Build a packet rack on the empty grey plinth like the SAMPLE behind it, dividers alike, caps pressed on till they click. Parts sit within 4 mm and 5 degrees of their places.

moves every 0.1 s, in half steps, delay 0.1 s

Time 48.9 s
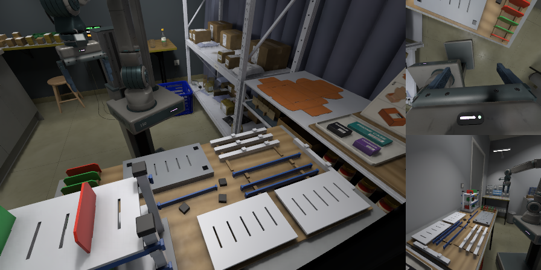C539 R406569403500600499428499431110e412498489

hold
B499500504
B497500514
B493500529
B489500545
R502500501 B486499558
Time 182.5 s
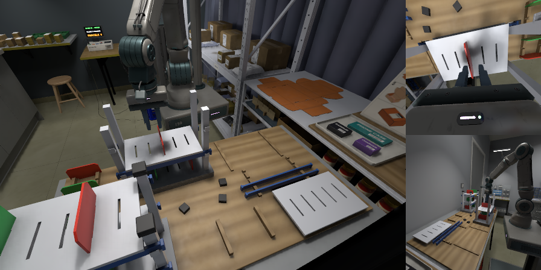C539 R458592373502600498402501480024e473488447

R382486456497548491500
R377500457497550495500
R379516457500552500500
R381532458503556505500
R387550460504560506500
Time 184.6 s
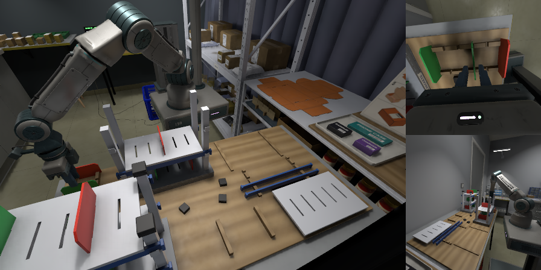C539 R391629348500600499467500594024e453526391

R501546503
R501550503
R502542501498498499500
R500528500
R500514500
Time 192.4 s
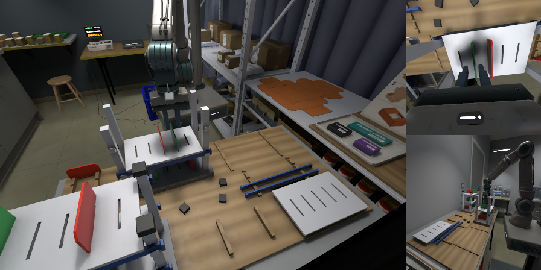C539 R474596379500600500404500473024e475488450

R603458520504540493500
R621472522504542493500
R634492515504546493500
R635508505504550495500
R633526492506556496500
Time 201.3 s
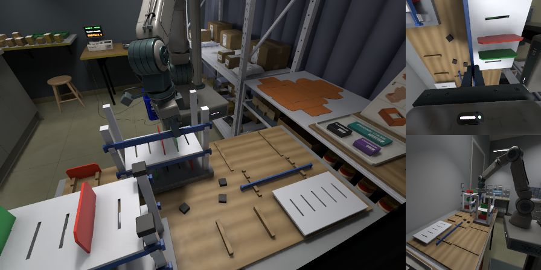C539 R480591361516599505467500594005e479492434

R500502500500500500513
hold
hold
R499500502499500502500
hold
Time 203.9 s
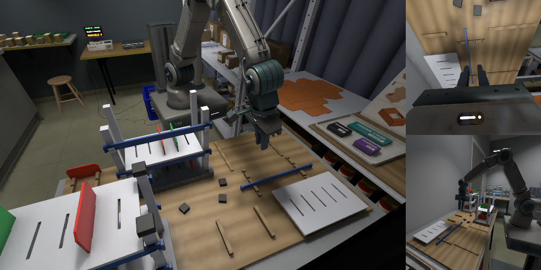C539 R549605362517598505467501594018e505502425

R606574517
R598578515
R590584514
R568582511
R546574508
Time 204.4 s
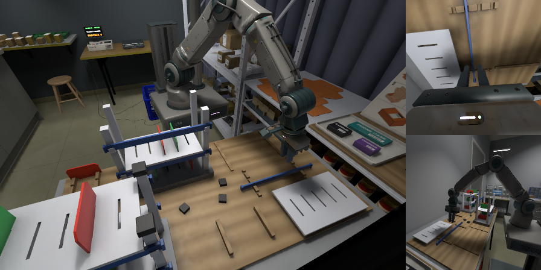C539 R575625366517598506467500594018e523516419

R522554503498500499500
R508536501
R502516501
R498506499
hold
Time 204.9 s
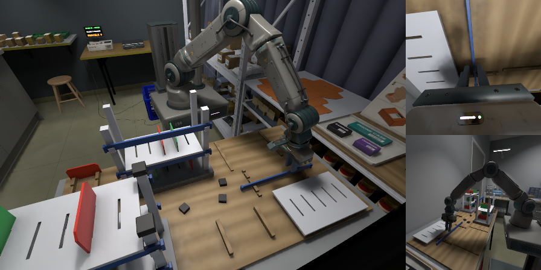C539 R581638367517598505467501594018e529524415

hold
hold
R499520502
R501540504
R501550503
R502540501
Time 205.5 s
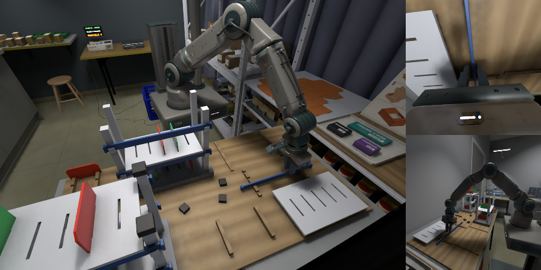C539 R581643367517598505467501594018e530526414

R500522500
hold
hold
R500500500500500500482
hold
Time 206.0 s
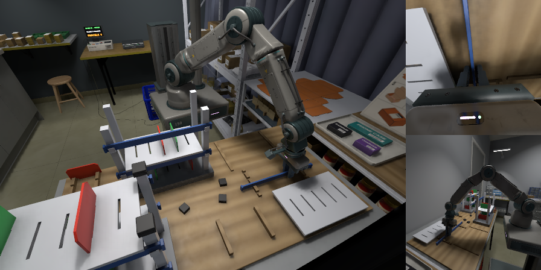C539 R582647367517598505467501594016e532529413

R500500500
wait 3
R500480500
R498460499
R488432498
R473418498
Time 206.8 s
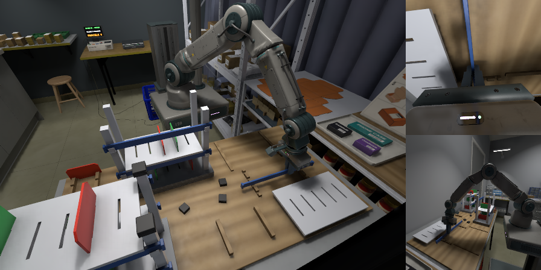C539 R581640367517598505467501594005e530525415

R453400496
R432394495502500501500
R420390495
R415392496
R413394497
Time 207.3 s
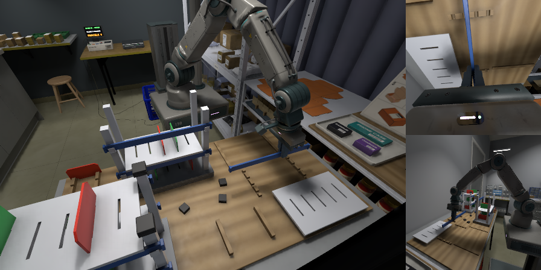C539 R567617366517598505467501594005e518511421

R408396498502500501500
R405398501
R405400503
R402404511501500503500
R400406516503500503500
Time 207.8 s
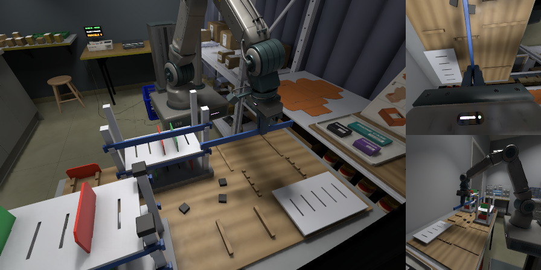C539 R541589367517598506467500594005e497495435

R395410521
R393414525501500503500
R391422532501500504500
R391426539
R387436546503500505500
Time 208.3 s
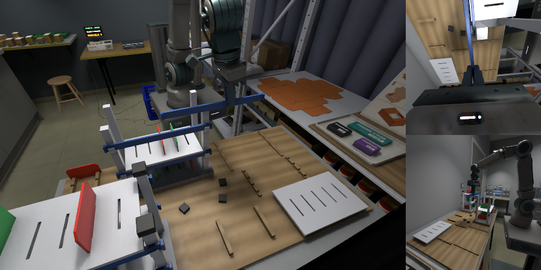C539 R514568374515599507468498595005e480488451

R383446551
R381468558501500503500
R379486562
R384514568497500501500
R394538569498500499500
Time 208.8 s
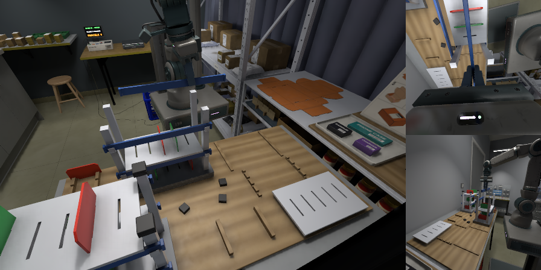C539 R488561387514599507468498595005e469487466

R403562566498500499500
R416574553498500499500
R440578529
R467572506
R488554490499500502500
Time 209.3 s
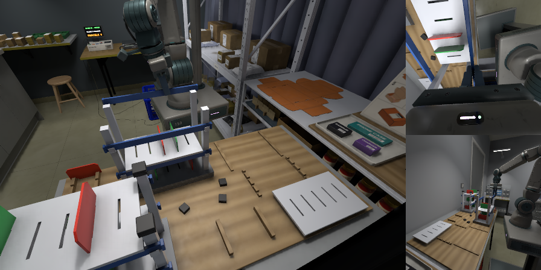C539 R467580400516599505467500595005e463488476

R500536485
R502516492
R501504496498500499500
hold
hold
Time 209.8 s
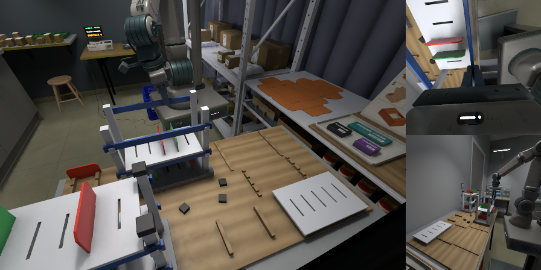C539 R467585398516599505467501594005e464487472

hold
R501500498
R501502496
R502504494502498501500
R502504492
R502506492
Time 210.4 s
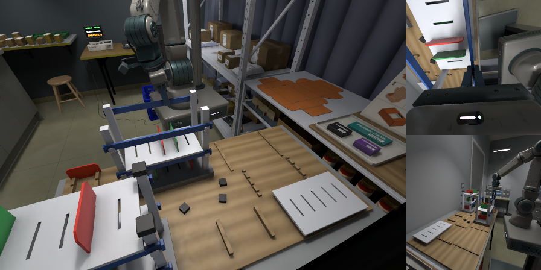C539 R468585397516599505467500594005e465487471

R502506492
R502508494
R499508496
R500508500
R500506500
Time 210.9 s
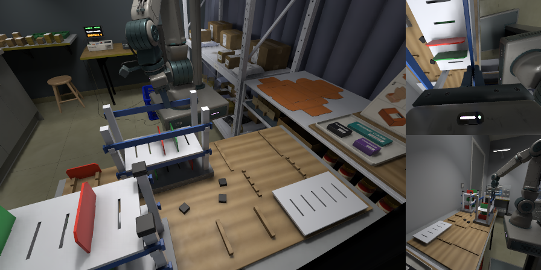C539 R468587395516599506467500594005e466487468

R500506500
R500508500
R499510502
R499510502
R500510500
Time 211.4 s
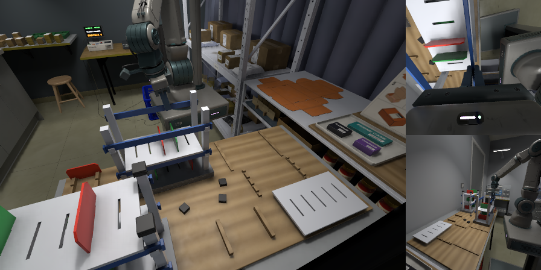C539 R468589396516599506467500594005e467487467

R500510500
R498510499
R498506499
R498504499
hold
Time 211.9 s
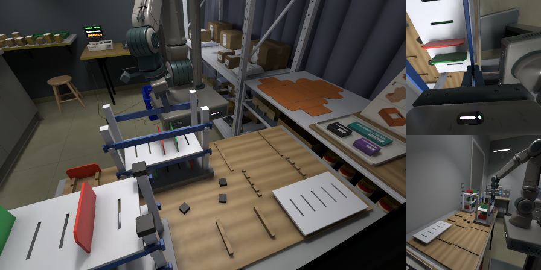C539 R468591396516598506467500594005e467487466

hold
R500500500500500500500
hold
hold
hold
R501500498500500500513
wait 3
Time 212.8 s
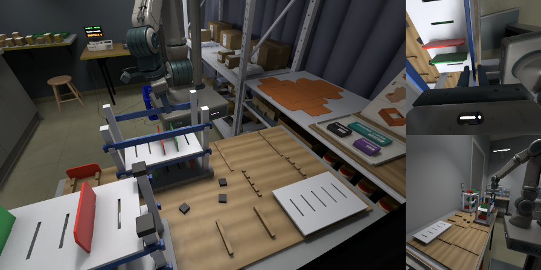C539 R468591396516598506467500594018e467487466

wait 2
R496482499
R493464496498498499500
R495444488492488499500
R507436473482478496540
R534440446474468490540
R560454418471464486540
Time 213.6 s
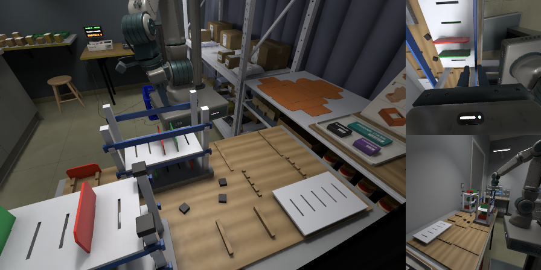C539 R468581393517599501460506591022e465487471

R581472398472462483514
R592486391473462481500
R597500393474458477500
R602512398476454476500
R604530403479450474500
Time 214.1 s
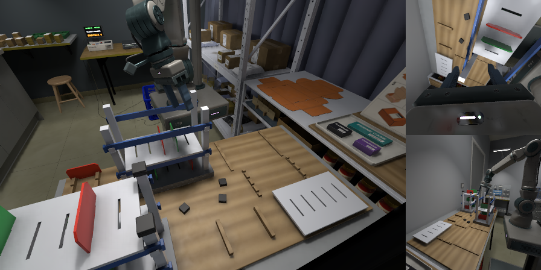C539 R489574367536592486434536566068e474487453

R606542412481446473500
R603558422484446472500
R600568429486450472500
R595582434485458474500
R591588439485466476500e540568389
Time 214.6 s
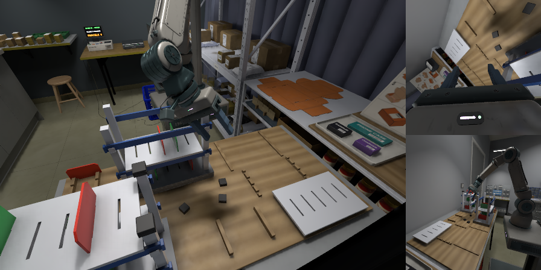C539 R516587347560580496423559526068e488498422

R587596446484474478500
R585600450484478478500
R582604453486482479500
R580606454486484477500
R584604460486484477500
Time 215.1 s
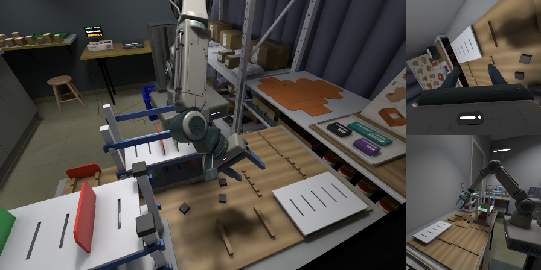C539 R535608334573569501431573503068e494514402

R587598465487482475500
R583582476489480475500e519604435
R571566487493480477500
R555542499497484484500
R537526503499492489500
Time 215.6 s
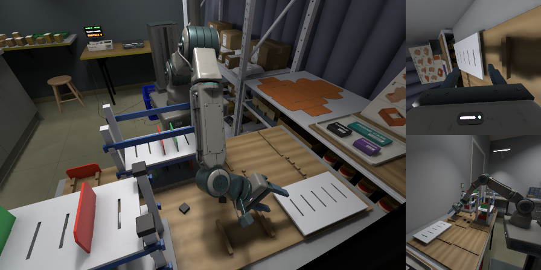C539 R556630327584553508449584485068e499539385

R518510504499496496500
R506504502
hold
hold
hold
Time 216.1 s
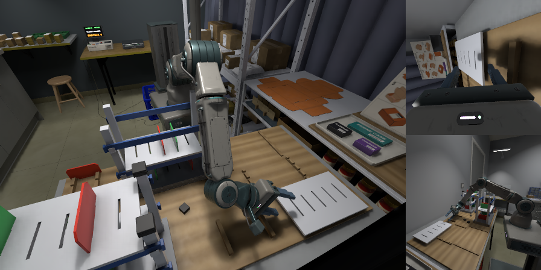C539 R561633327586549512453586482068e500544382

R512506502
R524514504
R538520506
R538522506
R534518505
R528514505
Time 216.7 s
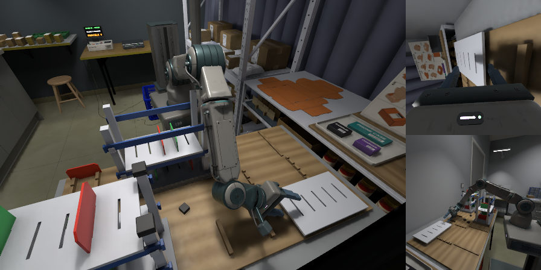C539 R567637328586549512453586482068e503547382

R522508503
R518508504
R510504501
hold
hold
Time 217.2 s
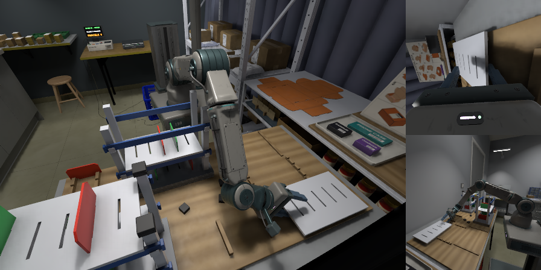C539 R573639329586549512453586482067e505549382

R500500500501500498460
R500500500500500500460
R500500500500500500460
R500498500500500500468
hold
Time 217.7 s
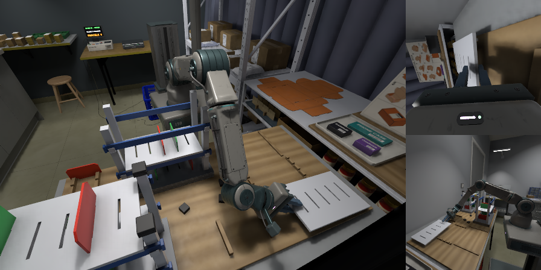C539 R573639329586549512453586482024e505549382

hold
hold
hold
R500486500500500500500
R502472501501500498500
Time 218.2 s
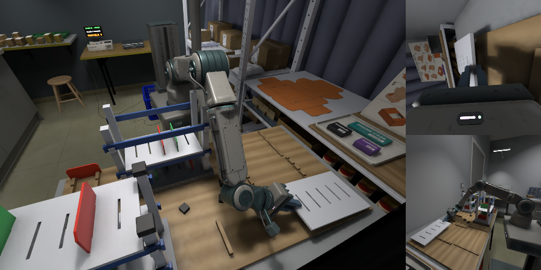C539 R573639329587548512455588483014e505550382

R506462502499500496500
R506464502500500494500
R508464502502500492500e500484506
R510464503502500492500e502486507
R510462503500500494500
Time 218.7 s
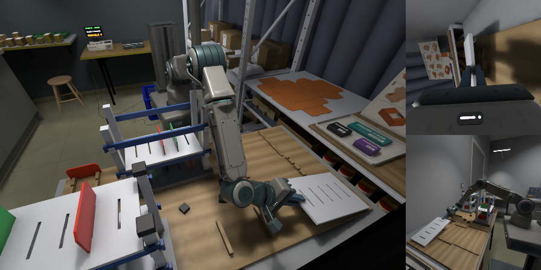C539 R574630329590541514461591486009e503546383

R510462503500500494500
R506458502502500494500
R502456501502500494500
R502456501502500492500
R501464503503500490500
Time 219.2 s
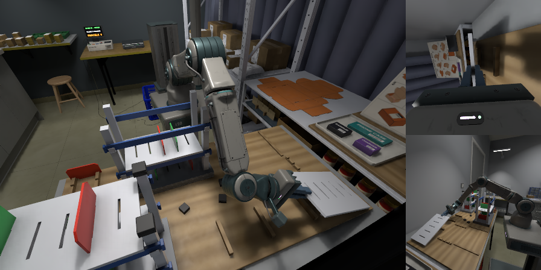C539 R576621330592537514465593487007e502542384

R500480500
R500492500502500494500
hold
hold
hold
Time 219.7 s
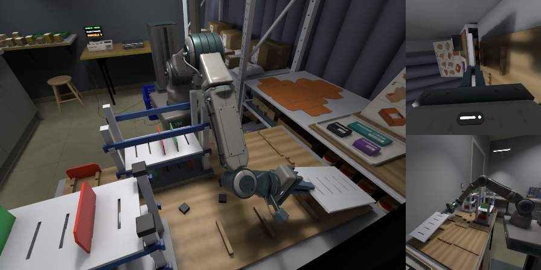C539 R576617330593533514468594488007e501540385

R496482501
R491464503501500496500
R475444507
R456436511
R439430514503500497500
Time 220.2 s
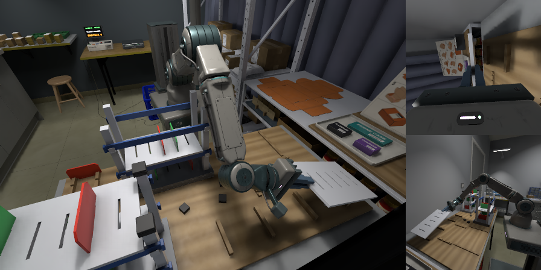C539 R573609331593533515469594488007e499536386

R427430519e467440531
R420434521
R417436522501500496500
R415438523
R413440523502500494500
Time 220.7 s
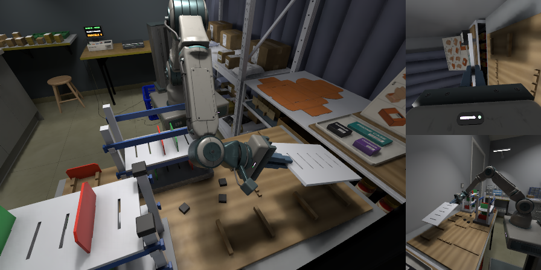C539 R554593336594532515469595489007e491521394

R413442523
R413444523503500497500
R411444522503500497500
R411444522
R410446519501500496500
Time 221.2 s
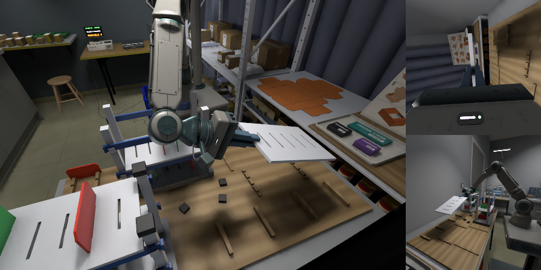C539 R532579342594531516470595491007e480511402

R410446519501500496500
R407448521502498494500
R408448519
R408450519
R407452521
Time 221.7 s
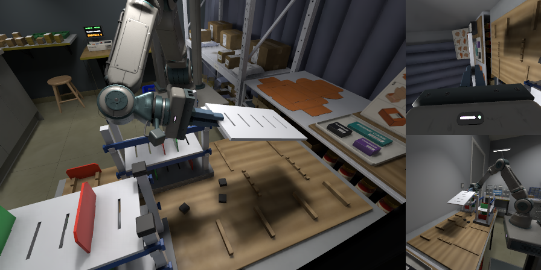C539 R506565347594529517472596491007e469504410

R407454523499500496500
R407458523500500494500
R405460522
R404462524e452494520
R404464524501502496500e435496525
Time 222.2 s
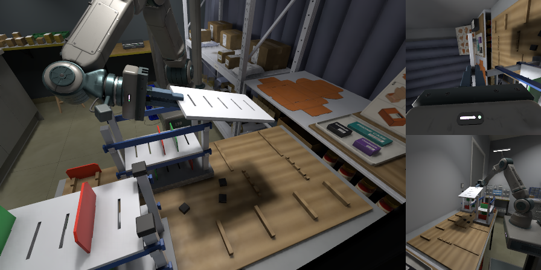C539 R483555353594528517473596491007e460502415

R402466525e428498529
R402470525e428504527
R404472526499500496500e428506527
R404476526500502494500e424512528
R401482527e414518533
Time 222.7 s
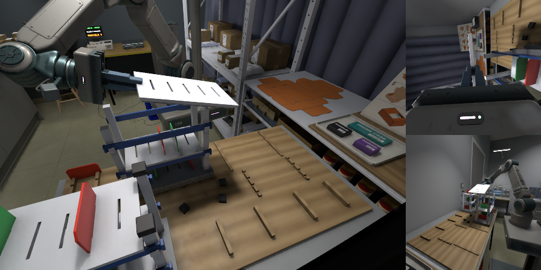C539 R458548360595527517474596491007e442503422

R402494525e406526537
R408504525499502496500e406532537
R429524519500502494500e417536530
R454542513e430538522
R479558506502500494500e444536511
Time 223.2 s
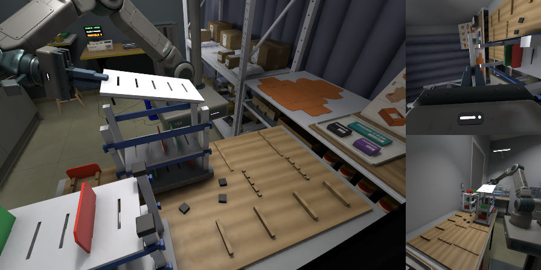C539 R438552365595526515475597491007e421510429

R493566502502500494500e460532500
R500562500502500492500e473528491
R501552498502500492500e480524489
R500542500503500490500e480524489
R499536502504500489500e480524491
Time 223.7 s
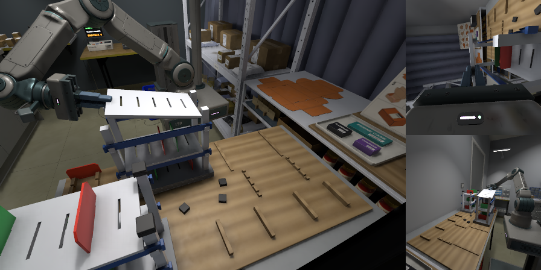C539 R437566365596522515479597492007e415516428

R500530500504500489500e482524492
R500522500503500490500e485520493
R500512500e493512496
Re496504499
hold
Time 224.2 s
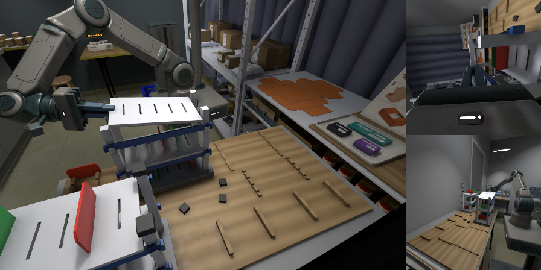C539 R437572365597517516484599494007e411521426

hold
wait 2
R500500500503500497500
R497504501506500496500
R497506501506500496500
R499508502506500496500
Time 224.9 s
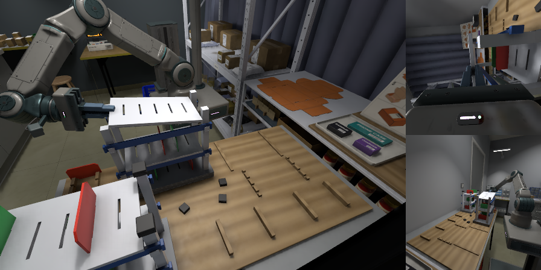C539 R437572365597516516484599496007e411521426

R499506502506500496500
R499506502506500496500
R500506500
R500508500
R500510500501500496500
